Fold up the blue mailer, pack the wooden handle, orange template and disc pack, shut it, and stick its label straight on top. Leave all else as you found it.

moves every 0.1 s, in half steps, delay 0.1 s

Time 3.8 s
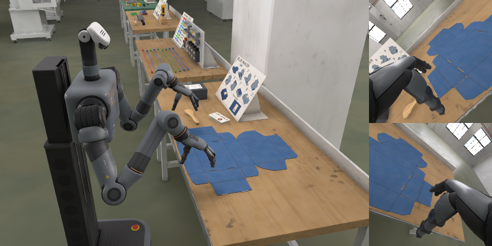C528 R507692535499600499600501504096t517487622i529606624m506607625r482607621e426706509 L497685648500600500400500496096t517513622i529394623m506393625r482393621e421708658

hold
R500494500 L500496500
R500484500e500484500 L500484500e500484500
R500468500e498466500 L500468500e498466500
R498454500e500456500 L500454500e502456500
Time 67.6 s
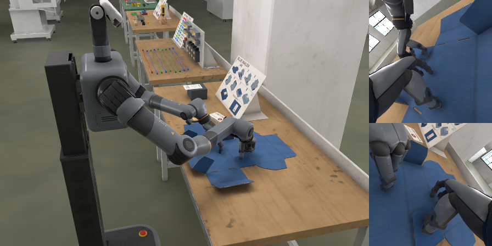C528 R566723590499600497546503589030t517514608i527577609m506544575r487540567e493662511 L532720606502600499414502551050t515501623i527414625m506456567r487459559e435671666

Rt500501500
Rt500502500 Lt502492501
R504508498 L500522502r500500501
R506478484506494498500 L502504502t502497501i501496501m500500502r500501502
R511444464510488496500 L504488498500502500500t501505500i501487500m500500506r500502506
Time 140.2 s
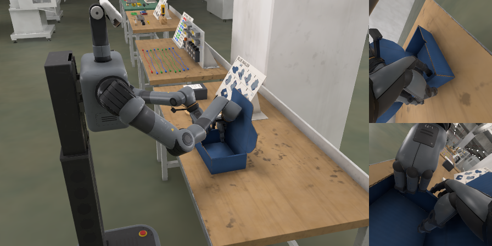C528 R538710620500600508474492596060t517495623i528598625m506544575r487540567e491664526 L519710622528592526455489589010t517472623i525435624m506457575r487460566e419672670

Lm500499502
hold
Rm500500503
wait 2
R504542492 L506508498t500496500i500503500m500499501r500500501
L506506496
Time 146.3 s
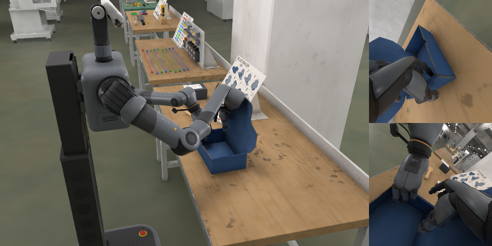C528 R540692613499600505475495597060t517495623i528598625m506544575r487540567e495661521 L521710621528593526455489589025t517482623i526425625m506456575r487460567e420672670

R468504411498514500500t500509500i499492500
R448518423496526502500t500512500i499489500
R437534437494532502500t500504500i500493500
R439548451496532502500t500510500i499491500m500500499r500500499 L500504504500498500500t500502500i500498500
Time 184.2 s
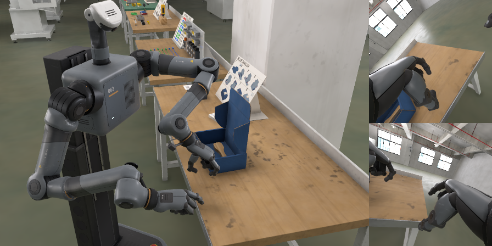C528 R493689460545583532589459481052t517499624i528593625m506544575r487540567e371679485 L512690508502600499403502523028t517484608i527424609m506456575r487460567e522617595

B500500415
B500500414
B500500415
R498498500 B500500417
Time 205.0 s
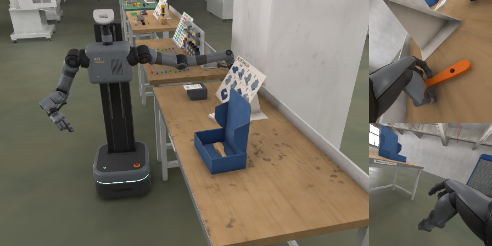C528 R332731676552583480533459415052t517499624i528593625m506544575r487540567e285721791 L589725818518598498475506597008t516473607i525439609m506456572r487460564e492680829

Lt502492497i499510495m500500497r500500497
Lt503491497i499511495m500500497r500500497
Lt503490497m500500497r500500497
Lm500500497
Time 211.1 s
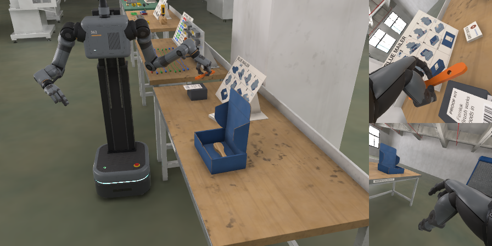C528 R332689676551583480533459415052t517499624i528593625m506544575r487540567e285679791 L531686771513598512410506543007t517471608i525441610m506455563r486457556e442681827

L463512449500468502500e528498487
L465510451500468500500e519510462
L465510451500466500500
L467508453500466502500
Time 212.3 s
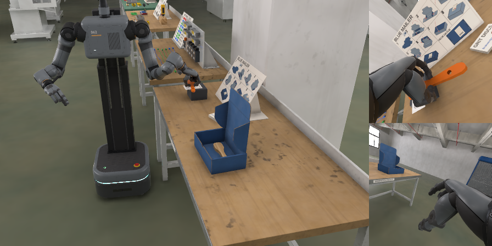C528 R332689676551583480533459415052t517499624i528593625m506544575r487540567e285679791 L509692740501599517405506468007t517471608i525441610m506455563r486457556e444687792

L469508453500466500500e440484405
L473508459500470500500e450480419
L484504478500484500500e473486455
L494500492
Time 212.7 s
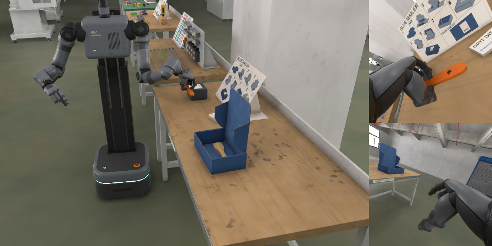C528 R332689676551583480533459415052t517499624i528593625m506544575r487540567e285679791 L502694730496599517416506447007t517471608i525441610m506455563r486457556e431684772

hold
hold
hold
L500500500
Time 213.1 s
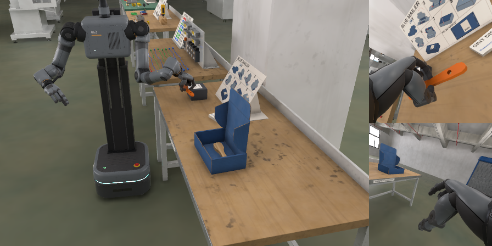C528 R332689676551583480533459415052t517499624i528593625m506544575r487540567e285679791 L501694729496599517417506445007t517471608i525441610m506455563r486457556e430683770

B502500500
B507500500
B515500500
B523500500
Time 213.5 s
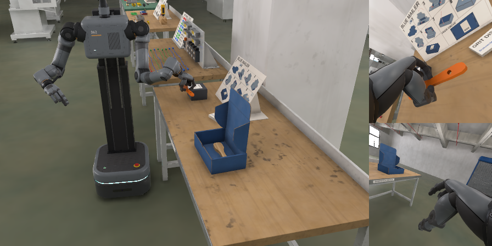C528 R332689675551583479533459415052t517499624i528593625m506544575r487540567e285679790 L501694728496599516417506445007t517471608i525441610m506455563r486457556e430683769

B531500500
B538500500
B544500500
R500500498 B550500500
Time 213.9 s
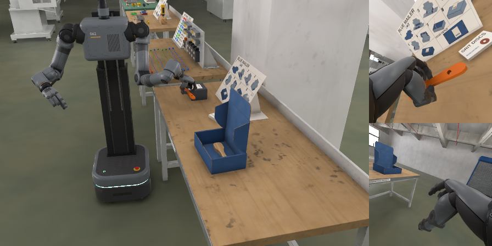C528 R334689662551583480533459415052t517499624i528593625m506544575r487540567e287679777 L503694715496599516417506445007t517471608i525441610m506455563r486457556e431683757

B555500500
B560500501
B564500501
B567500501
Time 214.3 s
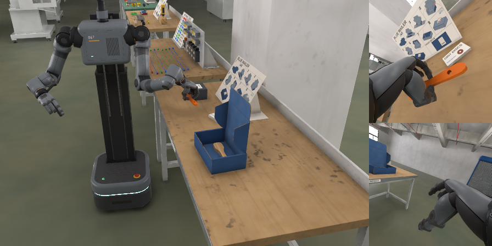C528 R336689638551583480533459415052t517499624i528593625m506544575r487540567e289679753 L505694692496599516417506445007t517471608i525441610m506455563r486457556e434683733

B570500500
B571500501
B571500501
B571500501
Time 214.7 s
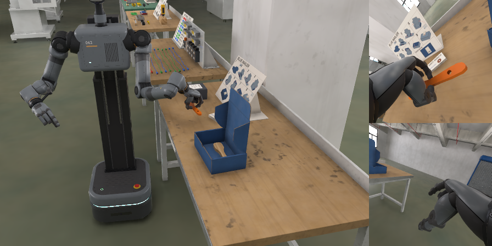C528 R340689608551583480533459415052t517499624i528593625m506544575r487540567e293679723 L509694662496599517417506445007t517471608i525441610m506455563r486457556e438683703

B571500500
B568500501
B565500501
B561500501
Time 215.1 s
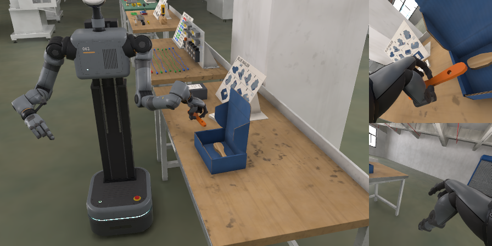C528 R344689577551583480534459415052t517499624i528593625m506544575r487540567e297679693 L513694632496599517417506445007t517471608i525441610m506455563r486457556e441683673

B556500500
B552500500
B546500500
B539500500
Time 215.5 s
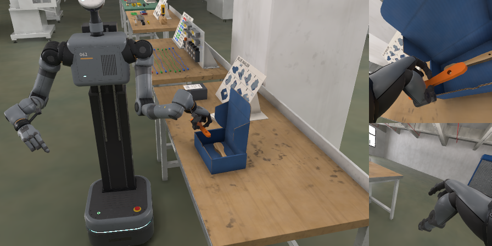C528 R347689553552583480534459415052t517499624i528593625m506544575r487540567e300679668 L516694607496599517417506444007t517471608i525441610m506455563r486457556e445683648

B533500500
B526500500
B518500501
B510500501
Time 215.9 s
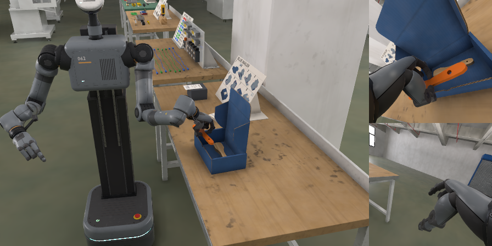C528 R349689538552583480534459415052t517499624i528593625m506544575r487540567e301679653 L518694592496598517417506444007t517471608i525441610m506455563r486457556e446683633

hold
hold
hold
hold
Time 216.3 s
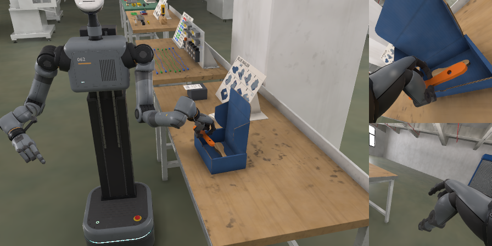C528 R350689535552583480534459415052t517499624i528593625m506544575r487540567e302679650 L518694590496599517417506444007t517471608i525441610m506455563r486457556e447683631

hold
hold
hold
L536522507500496500500e526500505
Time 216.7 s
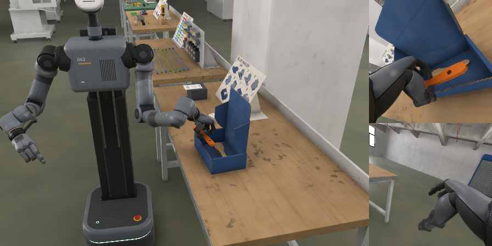C528 R350689535552583480534459415052t517499624i528593625m506544575r487540567e302679650 L518694590496599517417506444007t517471608i525441610m506455563r486457556e447683631

L568548510500492500500e544500503
L564570509502492500500
L544586505500496500500
L520588502e508506520
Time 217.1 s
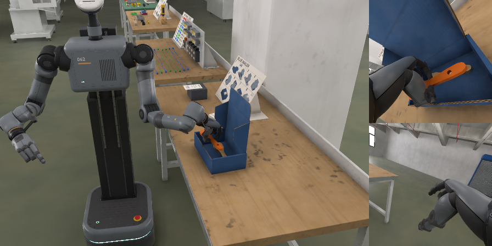C528 R350689535552583480534459415052t517499624i528593625m506544575r487540567e302679650 L528703592495598517420506441007t517471608i525441610m506455563r486457556e453683632

L504578502e504506522
L500562502
L500544500
L500524500
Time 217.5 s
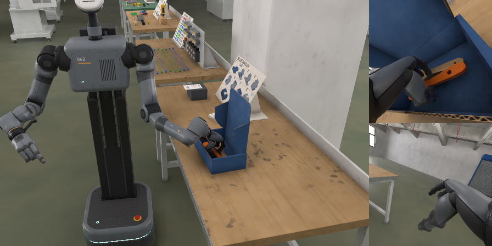C528 R349689535552583480534459415052t517499624i528593625m506544575r487540567e302679650 L531720592495598517420506440007t517471608i525441610m506455563r486457556e453684635

L498514500500500502500
L500514500
hold
hold
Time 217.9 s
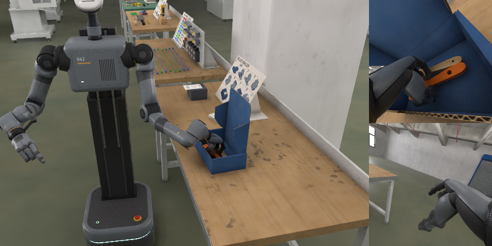C528 R349689536552583480534459415052t517499624i528593625m506544575r487540567e302679650 L531721592497599517420507440007t517471608i525441609m506455563r486457556e453684635

L504506500
L508502502
L514500502
L516500504
L510500504
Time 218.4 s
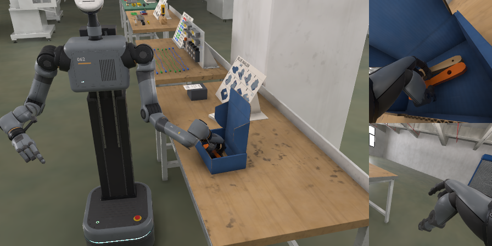C528 R349689535552583480534459415052t517499624i528593625m506544575r487540567e302679650 L532721592496598517420507440007t517471608i525441609m506455563r486457556e454684635

hold
L488502498
L478504496
L484506496
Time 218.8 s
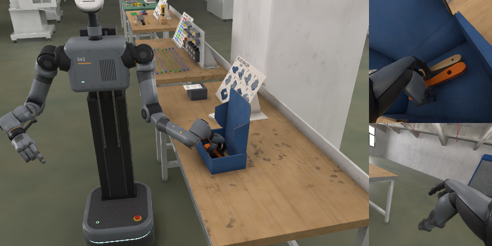C528 R350689535552583480534459415052t517499624i528593625m506544575r487540567e302679650 L533721592495598517420506440007t517471608i525441609m506455563r486457556e454684635

L494508498
L498508500
hold
hold
